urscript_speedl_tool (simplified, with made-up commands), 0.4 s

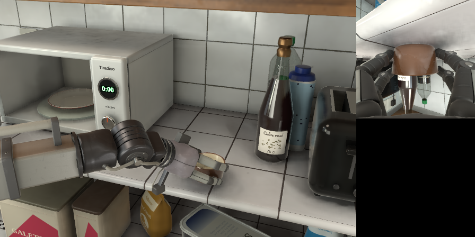R 71 450 731, 64 53 55, -65 0 76, 69, tips 19 -45 147, 18 40 147, -18 45 146, -18 -45 146. Camera 478, 0 41 91, 100 -1 0

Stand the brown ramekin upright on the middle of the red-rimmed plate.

speedl(in_tool([0.000, 0.000, 0.000, 0.00, 0.00, 0.00]), a=5)
rq_move(157)
set_thumb([0.000, 0.096, -0.031])
set_index([0.000, -0.127, -0.058])
set_middle([0.000, -0.143, -0.054])
set_ring([0.000, 0.143, -0.054])
